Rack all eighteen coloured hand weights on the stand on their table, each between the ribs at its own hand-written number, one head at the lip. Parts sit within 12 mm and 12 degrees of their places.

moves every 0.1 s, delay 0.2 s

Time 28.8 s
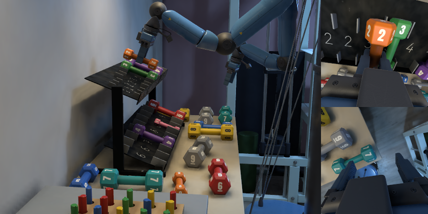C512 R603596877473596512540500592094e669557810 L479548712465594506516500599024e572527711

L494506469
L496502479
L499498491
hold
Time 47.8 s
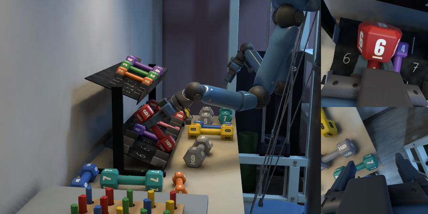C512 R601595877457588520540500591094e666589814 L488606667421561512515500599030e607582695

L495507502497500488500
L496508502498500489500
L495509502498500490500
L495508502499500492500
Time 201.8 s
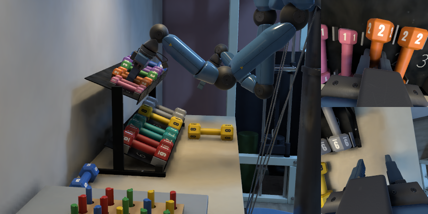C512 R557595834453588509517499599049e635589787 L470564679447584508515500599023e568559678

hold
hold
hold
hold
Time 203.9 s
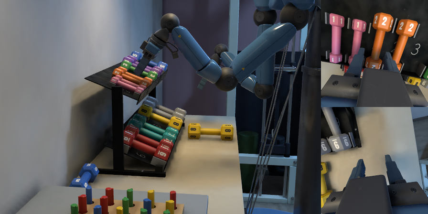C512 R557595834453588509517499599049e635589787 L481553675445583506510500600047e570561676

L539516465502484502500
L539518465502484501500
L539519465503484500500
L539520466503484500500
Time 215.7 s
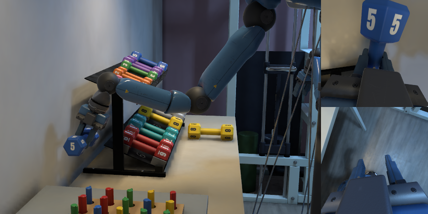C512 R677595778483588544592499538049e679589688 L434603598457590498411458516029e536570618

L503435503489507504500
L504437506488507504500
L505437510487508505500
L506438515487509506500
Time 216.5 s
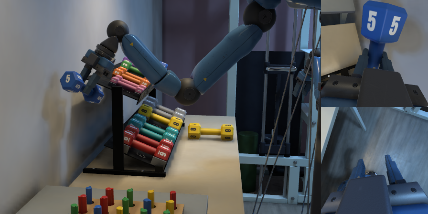C512 R677595778483588545592499538049e679589688 L436557604446582479422462550029e526563624

L509455540491511507500
L509459543492511507500
L509464545493510507500
L510469544494509506500
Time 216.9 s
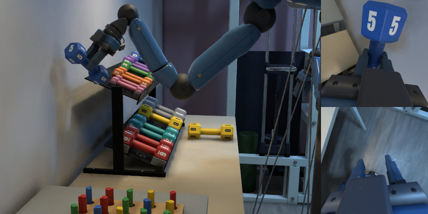C512 R678595779483588544592499538049e679589688 L438538619436573476435466568029e523560633

L509476535496507505500
L508482523498505503500
L506487510499503502500
hold
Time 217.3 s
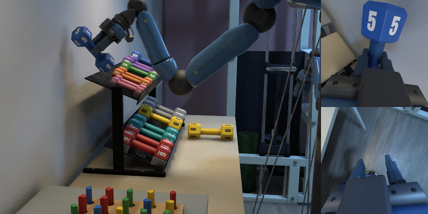C512 R678595779483588544592499538049e679589688 L440529637429567479447469579029e523558643

L504492499
hold
L505492501500500502500
hold
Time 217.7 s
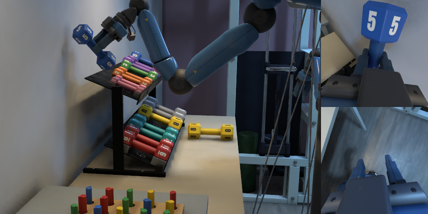C512 R677595779483588544592499538049e679589688 L441527640428566480450469581029e522558644

L506490505499501503500
L507487512499502503500
L509485524498504503500
L511482537498507503500
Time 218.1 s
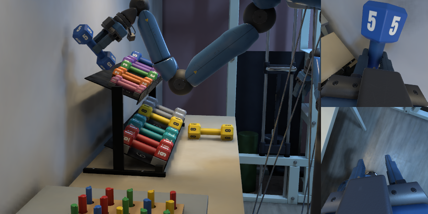C512 R677595779483588544592499538049e679589688 L441527641427565480451469581029e523558645

L513481547498509503500
L514481550498509503500
L515483551499509503500
L516485551500509502500
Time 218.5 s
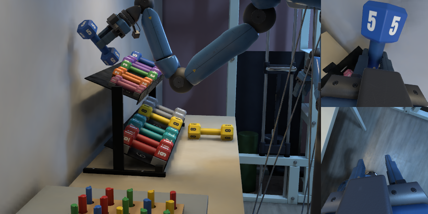C512 R677595779483588544592499538049e679589688 L443523655424563486459470586029e524557653

L516486550501509501500
L516487550501508501500
L517488551501508501500
L519490551501509500500
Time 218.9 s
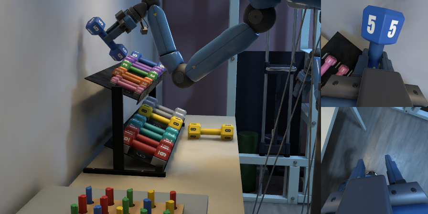C512 R678595779483588544592499538049e679589688 L448520679422562496472471591029e526554664

L519491550502509499500
L519492550502509498500
L520493550502510498500
L521494549502509498500
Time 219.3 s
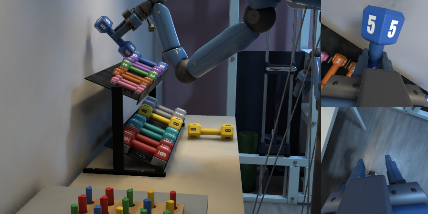C512 R678595779483588544592499538049e679589688 L454519702424564507483470594029e530551675

L521494548502509497500
L521496548503510496500
L522498548503510496500
L523500547502510496500
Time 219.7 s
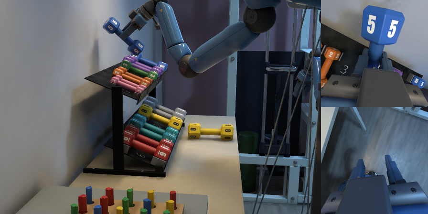C512 R678595779483588544592499538049e679589688 L461520725430568519494468595029e534547684

L523501547502510495500
L523503546503510494500
L523506544502511493500
L523508543502511493500
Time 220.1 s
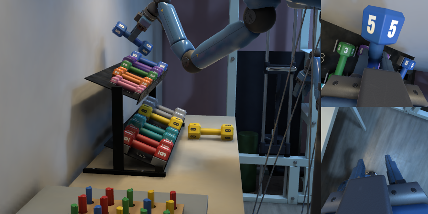C512 R678595779483588544592499538049e679589688 L469524747440574531506466594029e538543691

L523512541502511493500
L522515539502511493500
L521519536501511493500
L518520532501511493500
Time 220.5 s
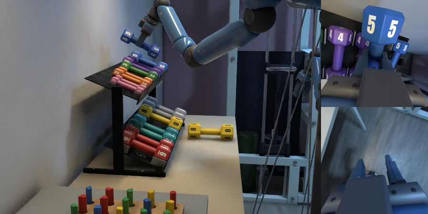C512 R678595779483588544592499538049e679589688 L477532768455580541517463591029e541538696

L514517524501509495500
L510510515501506497500
L507501506501503498500
L504493499
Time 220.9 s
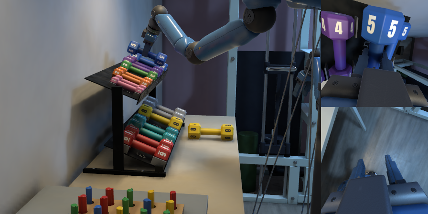C512 R678595779483588544592499538049e679589688 L484545784471584546527461588029e542535699

hold
hold
hold
L503490497502500500500
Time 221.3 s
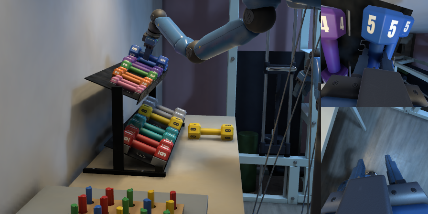C512 R678595779483588544592499538049e679589688 L485548787474585547529461587029e542534700

L502491497502501499500
L501493496501501498500
L500496496501501497500
L499500496501501497500
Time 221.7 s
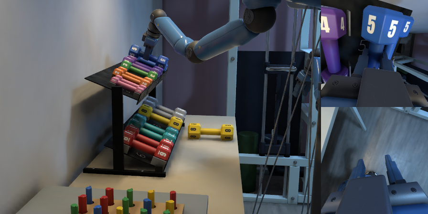C512 R678595779483588544592499538049e679589688 L485549787475584547529460587029e542534700

L499504496501501497500
L500507497
L501508497
L502506497
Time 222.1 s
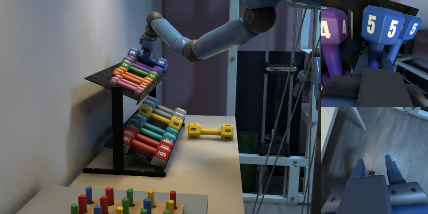C512 R678595779483588544592499538049e679589688 L484553786480586547528459587029e540533699

L502508497
hold
L503507497
hold
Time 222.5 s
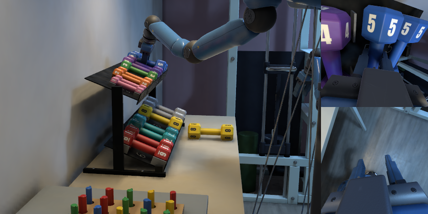C512 R678595779483588544592499538049e679589688 L482556786481585550527456586030e539534698

hold
L503502497
L503498497
L503493497
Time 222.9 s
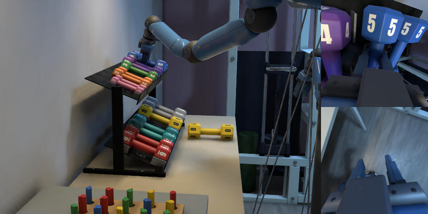C512 R678595779483588544592499538049e679589688 L482556786481585550527456586029e539535698

L502489497
L499487497500501503500
L497486497502500504500
L499487498503499503500
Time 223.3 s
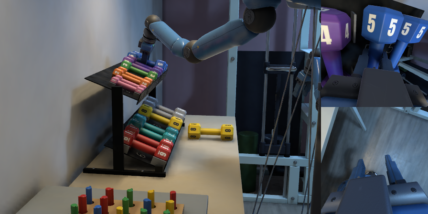C512 R678595779483588544592499538049e679589688 L482556786480586547528459587030e540534698

L501491497502498503500
L502494497502498504500
L503496497503499503500
L504497497502499502500
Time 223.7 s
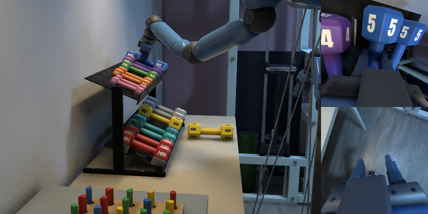C512 R678595779483588544592499538049e679589688 L480555786475584548528459587029e540535698

L504497497
hold
hold
hold
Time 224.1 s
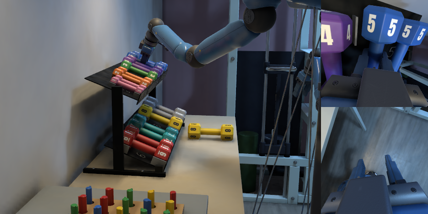C512 R678595779483588544592499538049e679589688 L481557786471582549529458586029e542539697

hold
L502499498500500500516
hold
hold
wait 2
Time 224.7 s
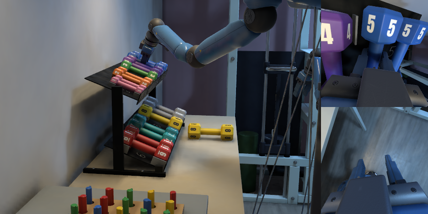C512 R678595779483588544592499538049e679589688 L481556786471581550529458586039e542539697

hold
hold
hold
hold
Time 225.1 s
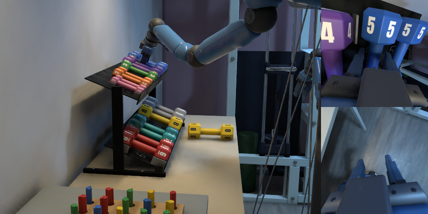C512 R678595779483588544592499538049e679589688 L481557786471582549529458586045e542539697

hold
L502494497
L504487493
L506480488
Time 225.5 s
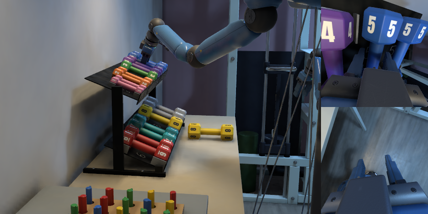C512 R678595779483588544592499538049e679589688 L481557786471582549529458586045e542539697

L510477485500500500514
L518479487499499500500
L527486489497499499500
L538495491496499499500
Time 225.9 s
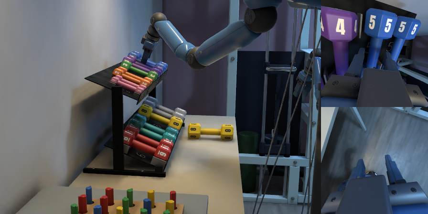C512 R678595779483588544592499538049e679589688 L484550781471582550529458586045e543541696

L547504493494498499500
L550514493493497499500
L549521493493497498500
L545528493492498498500
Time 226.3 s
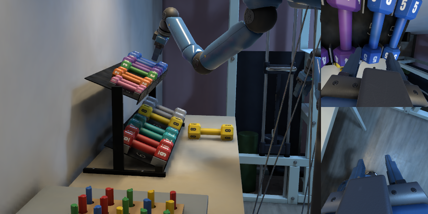C512 R678595779483588544592499538049e679589688 L500547777471585544527463589059e550547697

L540534493492498498500
L535539492492498497500
L532542491492498496500
L528544491493499496500
